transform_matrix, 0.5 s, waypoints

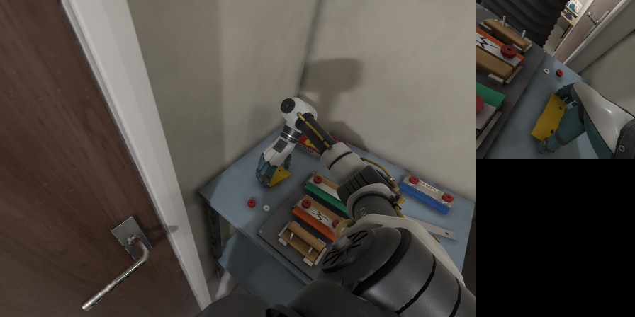R 367 -482 14, -3 2 -100, -3 100 3, 96, tips 15 -14 122, 21 99 126, 4 98 125, -12 96 121, -27 92 108. Base. Head -39 44. Camera 69 -58 611, 53 -45 -72, -63 -77 2
matrix: -0.999 -0.031 -0.025 0.367 -0.032 0.999 0.024 -0.482 0.025 0.025 -0.999 0.014; gripper: 0.096; thumb: 0.015 -0.014 0.122; index: 0.021 0.099 0.126; middle: 0.004 0.098 0.125; ring: -0.012 0.096 0.121; little: -0.027 0.092 0.108
base: 0.000 0.000 0.000
head: -0.688 0.771

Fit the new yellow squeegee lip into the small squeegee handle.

matrix: -0.999 -0.031 -0.026 0.367 -0.032 0.999 0.025 -0.483 0.025 0.026 -0.999 0.031; gripper: 0.082; thumb: 0.015 -0.010 0.123; index: 0.021 0.096 0.126; ring: -0.012 0.093 0.122; little: -0.028 0.095 0.107
head: -0.686 0.772
